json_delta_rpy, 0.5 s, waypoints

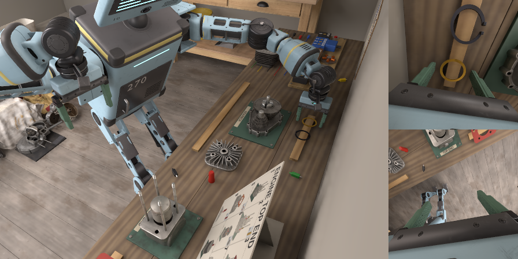R 319 -343 345, 0 0 -100, 0 -100 0, 110. L 652 387 20, -1 1 -100, -98 -22 1, 82. Base. Camera 943 -574 800, -53 52 -67, 73 68 -5

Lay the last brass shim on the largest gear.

{"left": {"position": {"x": 0.1, "y": 0.1, "z": 0.3}, "grip": 0.39}}
